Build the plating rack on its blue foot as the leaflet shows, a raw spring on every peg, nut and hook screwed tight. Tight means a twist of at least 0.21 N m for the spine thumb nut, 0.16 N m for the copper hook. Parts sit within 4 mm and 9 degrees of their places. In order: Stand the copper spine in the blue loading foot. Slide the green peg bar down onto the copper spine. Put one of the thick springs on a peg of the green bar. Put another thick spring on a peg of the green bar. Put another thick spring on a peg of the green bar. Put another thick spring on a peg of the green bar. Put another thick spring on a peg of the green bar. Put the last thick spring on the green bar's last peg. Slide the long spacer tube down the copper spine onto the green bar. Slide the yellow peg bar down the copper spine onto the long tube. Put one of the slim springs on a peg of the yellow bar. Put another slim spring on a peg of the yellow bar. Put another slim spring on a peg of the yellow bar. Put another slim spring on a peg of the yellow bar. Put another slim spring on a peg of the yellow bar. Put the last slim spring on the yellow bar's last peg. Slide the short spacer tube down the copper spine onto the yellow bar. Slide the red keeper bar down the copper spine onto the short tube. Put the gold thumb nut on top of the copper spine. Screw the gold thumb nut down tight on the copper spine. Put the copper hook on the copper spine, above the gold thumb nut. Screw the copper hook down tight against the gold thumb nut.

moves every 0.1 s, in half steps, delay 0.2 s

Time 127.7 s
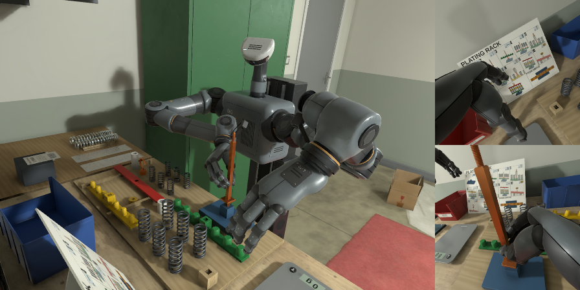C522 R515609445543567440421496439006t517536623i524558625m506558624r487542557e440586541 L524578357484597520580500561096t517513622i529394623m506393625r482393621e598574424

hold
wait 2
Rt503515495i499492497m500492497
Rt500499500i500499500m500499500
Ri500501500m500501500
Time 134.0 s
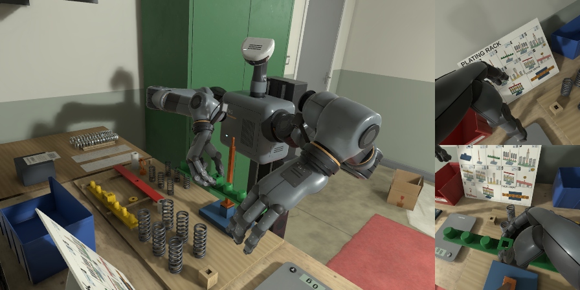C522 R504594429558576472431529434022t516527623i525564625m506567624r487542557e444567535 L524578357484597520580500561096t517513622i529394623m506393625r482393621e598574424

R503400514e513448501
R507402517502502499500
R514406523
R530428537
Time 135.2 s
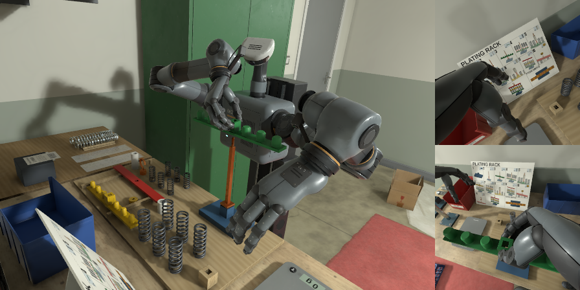C522 R514560443558577472430529435022t516527623i525564625m506567624r487542557e447549538 L524578357484597520580500561096t517513622i529394623m506393625r482393621e598574424

R501502502499502503500t505529489r500501499
R502506504496504506500
R502508504494504507500
R504506505494502507500
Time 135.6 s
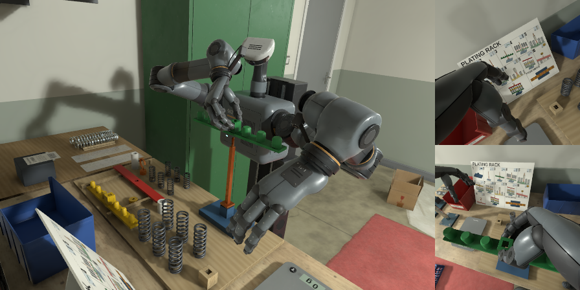C522 R515560443557577471429528435022t516527623i525564625m506567624r487542557e447549538 L524578357484597520580500561096t517513622i529394623m506393625r482393621e598574424

R503506503498502505500
R501508502499502503500
R501508502e498496505
R499508503
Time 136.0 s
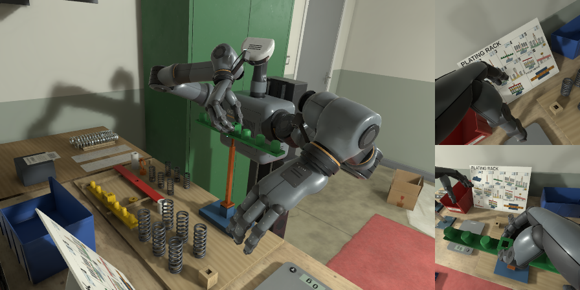C522 R515562444553578467427523436022t517527623i525564625m506567624r486543556e447549538 L524578357484597520580500561096t517513622i529394623m506393625r482393621e598574424

R499506503
R501508502
R500508500
R500508500
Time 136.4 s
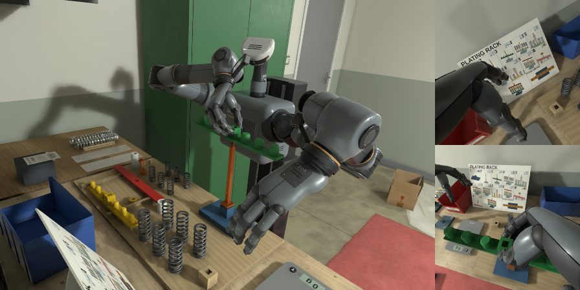C522 R515564444552578467426522436022t517527623i525564625m506567624r486543556e446549539 L524578357484597520580500561096t517513622i529394623m506393625r482393621e598574424

R501508502
R499508503
R499508503
R499508503
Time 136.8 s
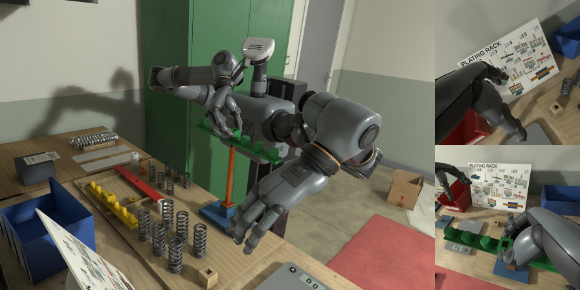C522 R515567444552578467426522436022t517527623i525564625m506567624r486543556e446550539 L524578357484597520580500561096t517513622i529394623m506393625r482393621e598574424

R500508500
R500508500
R501508502
R501508502
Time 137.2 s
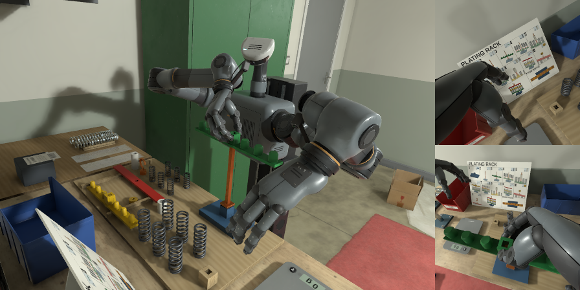C522 R515569444553578467426522436022t517527623i525564625m506567624r486543556e446551539 L524578357484597520580500561096t517513622i529394623m506393625r482393621e598574424

R501508502
R501506502
R501504502
hold
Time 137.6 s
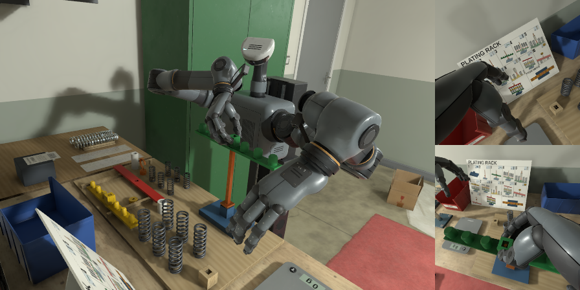C522 R515571444552578467426522436022t517527623i525564625m506567624r486543556e445552539 L524578357484597520580500561096t517513622i529394623m506393625r482393621e598574424

hold
R498496501
R498500501
R498520501
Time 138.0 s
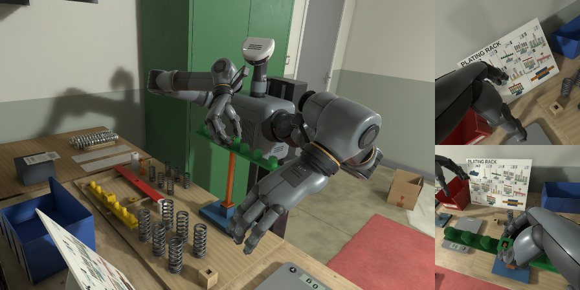C522 R515572444553578467426522436022t517527623i525564625m506567624r486543556e445553539 L524578357484597520580500561096t517513622i529394623m506393625r482393621e598574424

R501546502
R501562502500498500500
R498568501
R498572501500498500500e491528504
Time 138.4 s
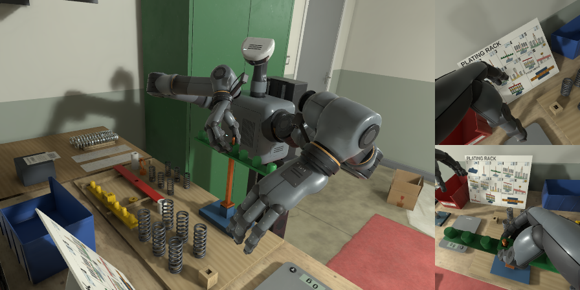C522 R515579444553578467427522436022t517527623i525564625m506567624r486543556e444555539 L524578357484597520580500561096t517513622i529394623m506393625r482393621e598574424

R501572502
R499570503
R498568501500498500500
R498570501
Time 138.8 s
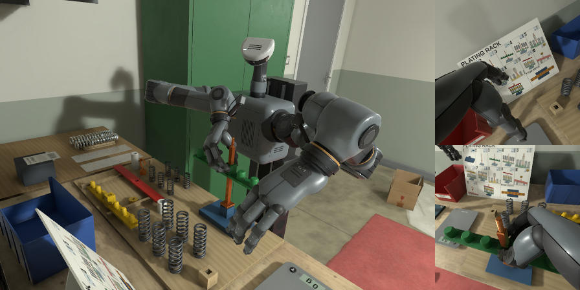C522 R515593444553579468427522435022t517527623i525564625m506567624r486543556e442562539 L524578357484597520580500561096t517513622i529394623m506393625r482393621e598574424

R500568500
R498558501500498500500e498528501
R498548501e497518503
R498536501
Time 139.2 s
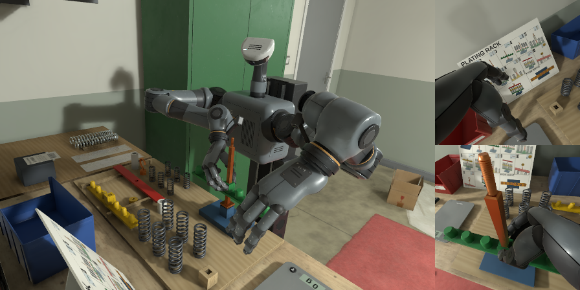C522 R515611444553579468428522434022t517527623i525564625m506567624r486543556e441571539 L524578357484597520580500561096t517513622i529394623m506393625r482393621e598574424

R498524501
R499510503
hold
R500498500
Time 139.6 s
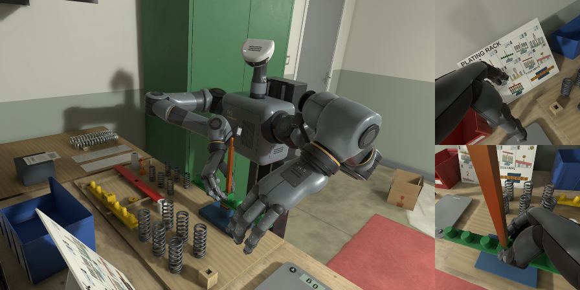C522 R514618444553579469429522434022t517527623i525564625m506567624r486543556e441575539 L524578357484597520580500561096t517513622i529394623m506393625r482393621e598575424

hold
hold
Rt504529490m500485493
Rt502515496i499490497m500492497
Rt500500499i500499500m500499500
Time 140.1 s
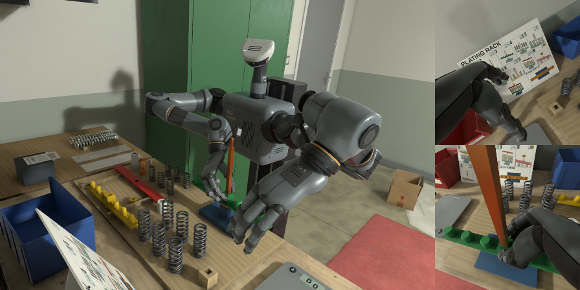C522 R514618444553579469428522434022t517527623i525564625m506567624r486543556e441576539 L524578357484597520580500561096t517513622i529394623m506393625r482393621e598575424

Rt500499500i500501500m500501500
Rt500499500i500502500m500502500
Rt500499500i500502500m500502500
Rt500499500i500503500m500503500
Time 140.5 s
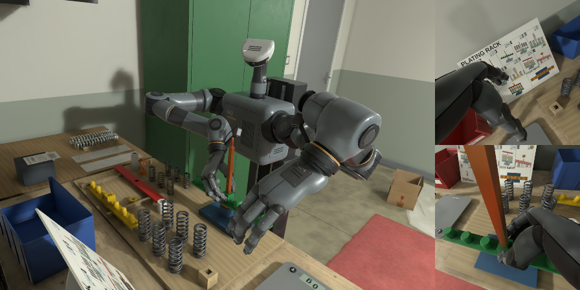C522 R514618444553579468428522434026t516524623i525565625m506568625r486543556e441575539 L524578357484597520580500561096t517513622i529394623m506393625r482393621e598575424

R498484501t501493500i501510500m500508500r500499504
R496456502501500502500t500488500i501514499m500513500r500497506
R477450507503498507500t500487500i501515499m500514500r500498507
R445466514504492516500m500508500r500499506
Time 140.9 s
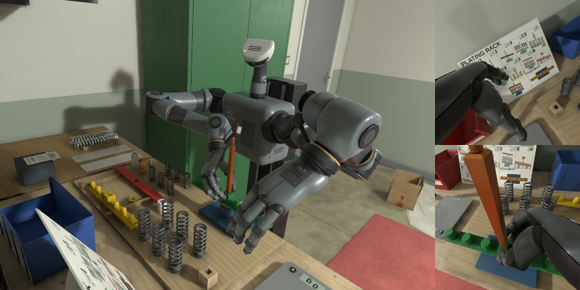C522 R514615444553579468428522434036t517520623i526572625m506574625r487542558e440575539 L524578357484597520580500561096t517513622i529394623m506393625r482393621e598575424

R421486506506488521500r500500504
R409500488508488525500r500500503e491472525
R412508464508488525500e500474506
R422510445508488525500e512482482
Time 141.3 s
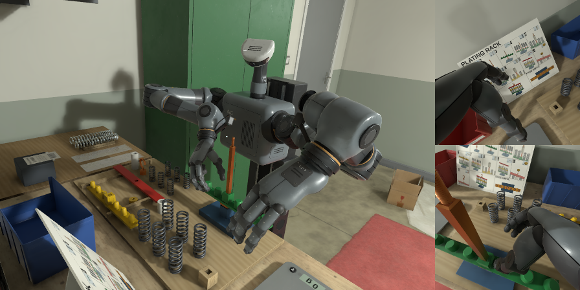C522 R501609445544586474430515430058t516510623i527584624m506584625r487540565e438568545 L524577357484597520580500561096t517513622i529394623m506393625r482393621e598575424

R438510428508488525500e526484457
R457508416507488527500e539488437
R476506415506490526500e549494428
R496504422504492520500e552498431
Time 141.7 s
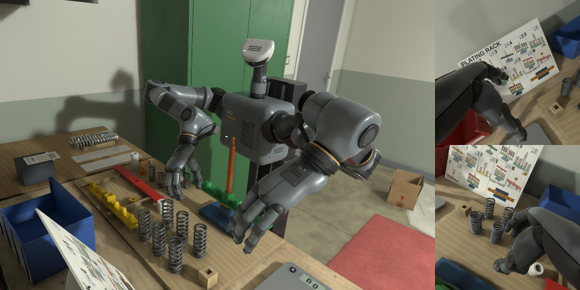C522 R484612432529594484435507424059t516509623i527584624m506584625r487540566e440564542 L524578357484597520580500561096t517513622i529394623m506393625r482393621e598575424

R505504444502494514500e541500451
R505502474e521498476
R503500497499500503500
hold
